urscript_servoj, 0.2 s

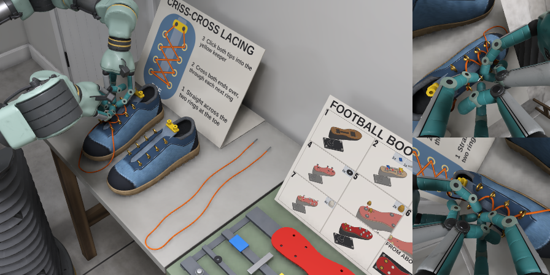R joints 119 15 -119 125 -150 62 87, 497 50 103, 60 39 -69, -62 -32 -72, 9, tips 0 24 111, 6 3 144, -5 4 144. L joints 103 23 -98 78 -88 103 -128, 510 61 108, -25 -28 -93, -81 -46 36, 21, tips 0 -28 101, 12 -7 146, -12 -7 147. Torso joints 203. Base. Camera 423 -1027 1000, 22 68 -70, 95 -31 0
servoj([2.0683, 0.2622, -2.0686, 2.1891, -2.6127, 1.0789, 1.5237]) # right
rq_move(239) # right
set_thumb([0.000, 0.024, 0.111]) # right
set_index([0.006, 0.003, 0.144]) # right
set_middle([-0.005, 0.004, 0.144]) # right
servoj([1.7989, 0.4080, -1.7068, 1.3664, -1.5445, 1.8009, -2.2376]) # left
rq_move(217) # left
set_thumb([0.000, -0.028, 0.101]) # left
set_index([0.012, -0.007, 0.146]) # left
set_middle([-0.012, -0.007, 0.147]) # left
set_torso([0.203])
set_base([0.000, 0.000, 0.0000])

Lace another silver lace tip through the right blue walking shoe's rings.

servoj([2.0688, 0.2617, -2.0683, 2.1868, -2.6090, 1.0769, 1.5217]) # right
rq_move(229) # right
set_index([-0.011, 0.001, 0.134]) # right
set_middle([0.010, 0.000, 0.135]) # right
servoj([1.7964, 0.4053, -1.7096, 1.3626, -1.5473, 1.7989, -2.2369]) # left
rq_move(241) # left
set_thumb([0.000, -0.029, 0.102]) # left
set_index([0.002, -0.003, 0.144]) # left
set_middle([-0.002, -0.001, 0.143]) # left
set_base([0.000, 0.000, 0.0002])
